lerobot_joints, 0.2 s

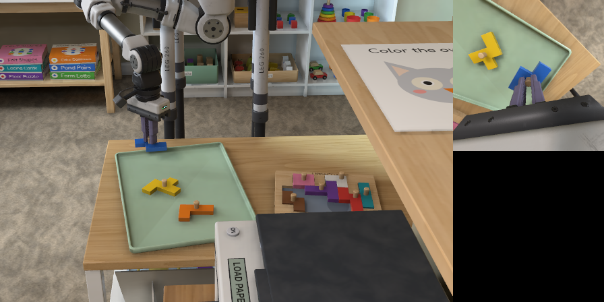R joints 84 107 -95 125 -79 76 73, 609 -147 96, 1 0 -100, -57 -82 0, 12. Torso joints 573. Base. Camera 2071 99 903, -87 -2 -50, -3 100 1
{"j1.pos": 84.1, "j2.pos": 106.9, "j3.pos": -94.7, "j4.pos": 124.8, "j5.pos": -78.9, "j6.pos": 76.3, "j7.pos": 73.3, "grip.pos": 11, "t1.pos": 572.9, "forward.pos": 0.0, "left.pos": 0.0, "turn_left.pos": 0.0}

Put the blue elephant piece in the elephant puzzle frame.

{"j1.pos": 75.2, "j2.pos": 107.6, "j3.pos": -95.0, "j4.pos": 124.8, "j5.pos": -78.4, "j6.pos": 75.6, "j7.pos": 83.9, "grip.pos": 0, "t1.pos": 573.0, "forward.pos": -0.2, "left.pos": 0.1, "turn_left.pos": 0.0}
